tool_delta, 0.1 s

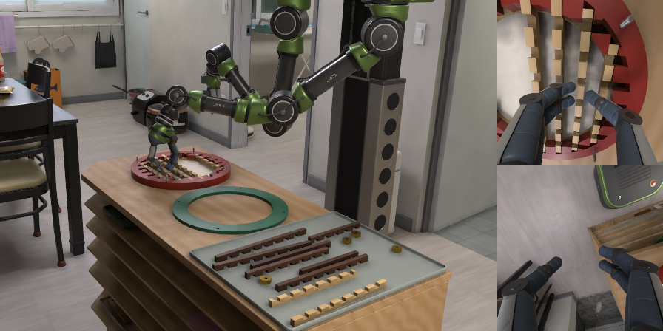R -130 559 2379, 0 100 0, 34 0 -94, 54, tips 0 -36 145, 12 35 147, -12 35 147. L -259 649 1883, 7 100 3, -82 8 -56, 14, tips 0 16 145, 12 -15 146, -12 -15 146. Base. Camera 1527, 1 32 95, 100 -3 0

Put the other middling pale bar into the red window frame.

R500500500500500500499t500500500i500500499m500500499 L500497470500500500502t500501500i500499500m500499500 B500500500
